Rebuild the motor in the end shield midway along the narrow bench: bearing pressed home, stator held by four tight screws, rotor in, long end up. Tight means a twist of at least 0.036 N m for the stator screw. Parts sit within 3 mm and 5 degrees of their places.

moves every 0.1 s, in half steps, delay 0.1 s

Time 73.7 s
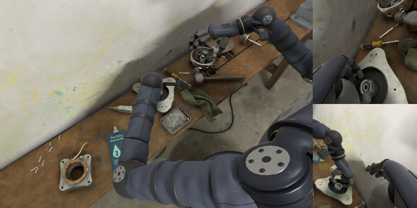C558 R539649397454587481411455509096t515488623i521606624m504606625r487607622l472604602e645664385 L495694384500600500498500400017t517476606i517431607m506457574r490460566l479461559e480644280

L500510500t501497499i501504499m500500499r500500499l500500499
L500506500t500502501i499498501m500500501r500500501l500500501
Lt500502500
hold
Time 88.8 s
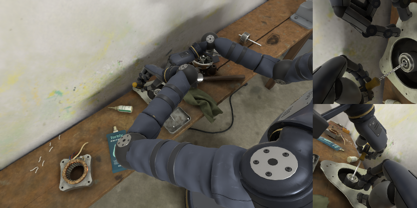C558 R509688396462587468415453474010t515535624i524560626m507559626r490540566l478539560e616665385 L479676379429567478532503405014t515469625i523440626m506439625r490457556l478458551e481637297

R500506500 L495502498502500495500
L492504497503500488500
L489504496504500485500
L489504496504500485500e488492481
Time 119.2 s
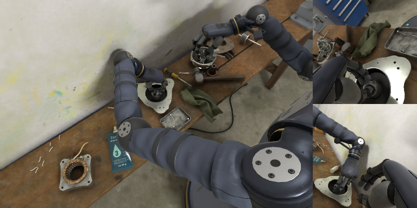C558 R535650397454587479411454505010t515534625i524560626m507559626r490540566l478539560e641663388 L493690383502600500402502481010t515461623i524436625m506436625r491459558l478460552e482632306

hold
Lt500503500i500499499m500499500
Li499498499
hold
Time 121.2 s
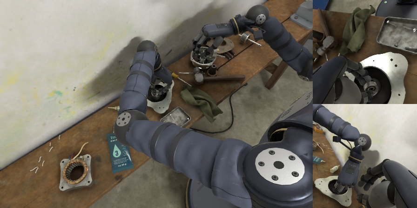C558 R535650397454587479411454505010t515534625i524560626m507559626r490540566l478539560e641663388 L494690383464593497407464490015t515468624i524438625m507438626r490460565l478461559e481627308

Lt500495500i500505500m500506499
Li500506500m500502499
Lt501496499i500502499m499503499
Lt501489496i499504498m499505497r500500497l501500498
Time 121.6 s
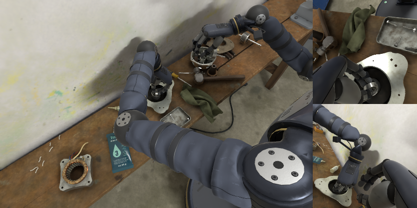C558 R535650397454587479411454505010t515534625i524560626m507559626r490540566l478539560e641663388 L494690383464593497407464490007t515465625i524443626m507443626r490460566l478461559e481627308

Lt502483493i498507496m499508496
Lt502483494r500500497l501499497
Li498509497m500509496r500500497
Lr500500497l501500498
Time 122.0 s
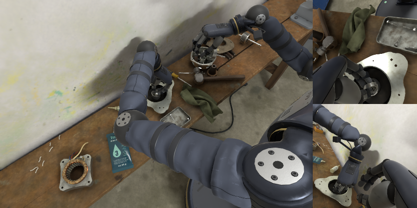C558 R535650397454587479411454505010t515534625i524560626m507559626r490540566l478539560e641663388 L494690383464593497407464490005t515463624i524443625m506443625r490460563l479460557e481627308

Lr500500497l500500498
Lt501484494r500500497l500500498
hold
L497498499500500489500r500499497l500499498
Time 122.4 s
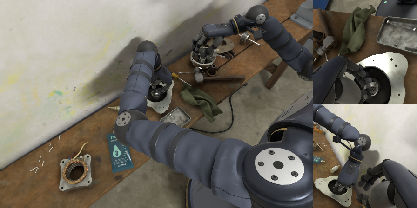C558 R535650397454587479411454505010t515534625i524560626m507559626r490540566l478539560e641663388 L494690383464593497407464490005t515463624i523443625m507443625r490460560l479460554e481627308

L493498499501500478500
L490498498504500468500
L490496498505500465500r499499499l500499498
L488498498503500466500
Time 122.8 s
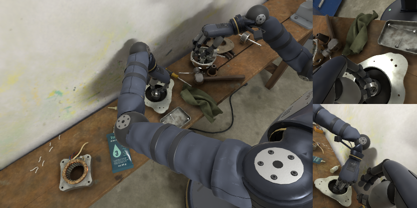C558 R535650397454587479411454505010t515534625i524560626m507559626r490540566l478539560e641663388 L493689383481598498402481490005t515463624i523443625m507443625r490459557l479459552e481629307

L491498499502500469500
L493500499502500480500r500499499
L497500499
hold
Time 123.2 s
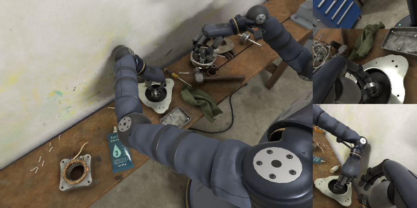C558 R535650397454587479411454505010t515534625i524560626m507559626r490540566l478539560e641663388 L492689383500600500401500489005t515463624i523443625m507443625r490458556l478458551e482630308

L500500500500500500500
L500500500
Lt501486495i499507497m499508497r500499500
Lt501493498i500503499m499503499
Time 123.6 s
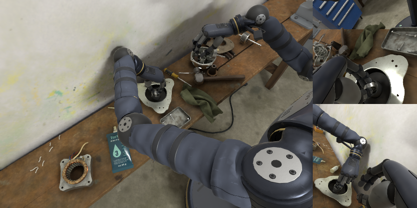C558 R535650397454587479411454505010t515534625i524560626m507559626r490540566l478539560e641663388 L492689383500600500401500489005t515463624i523443625m507443625r490458556l478458551e482630308

Lt500501500i500499500m500499500r500501500
L500502500t500502500i500498500m500498500r500501500
Lt500503500i499497500m501497500
hold
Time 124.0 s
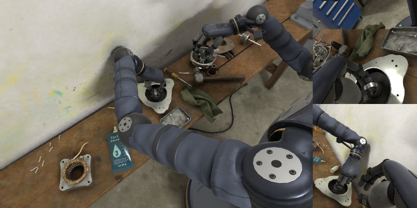C558 R535650397454587479411454505010t515534625i524560626m507559626r490540566l478539560e641663388 L492690383500600500401500489010t515466624i523441625m507441626r490458556l478458551e482630308

Lt500501500i500499500
Lm500500499
Lm499499499r500501502l500501502
L500502500r500501504l500501503
L500504500l501503504
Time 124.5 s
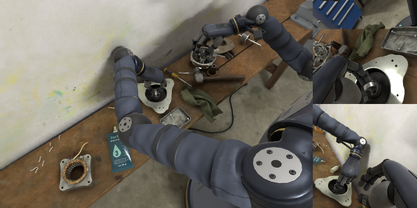C558 R535650397454587479411454505010t515534625i524560626m507559626r490540566l478539560e641663388 L492690383500600500401500489012t515467624i523440625m507439625r490459557l478459552e482631308

L500506500
L500506500r500500502l501501502
Lr500500502
Li500499500l500500501
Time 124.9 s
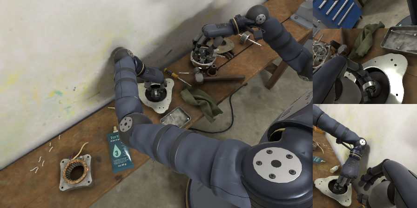C558 R535650397454587479411454505010t515534625i524560626m507559626r490540566l478539560e641663388 L492691383500600500401500489012t515467624i523440625m507439625r490459561l479461555e483631308

Lr500500502l500500501
hold
Ll500499501
Lt500496500i500505500m499504500r500501503l500500503
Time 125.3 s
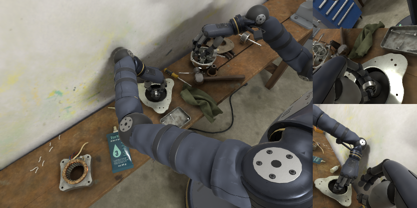C558 R535650397454587479411454505010t515534625i524560626m507559626r490540566l478539560e641663388 L492691383500600500401500489013t515467624i523439625m507439625r490459563l479461556e483631308

hold
Lt500496500i500505500m500504500
Lt501500500i500501500m500499500
Lt501496499i500503499m500501499
